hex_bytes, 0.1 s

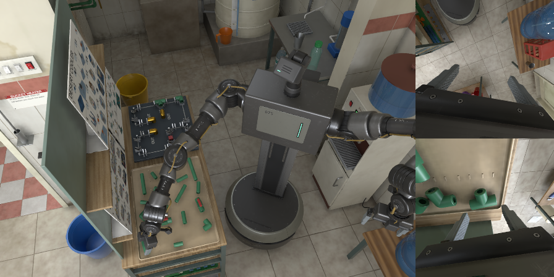R -341 1488 484, -34 93 -14, 38 0 -93, 73. L 583 1151 429, 0 100 0, 92 0 -38, 110. Camera 1549, -3 81 59, 100 3 0

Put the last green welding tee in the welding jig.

8018028008008007FF5508018018008008007FF000
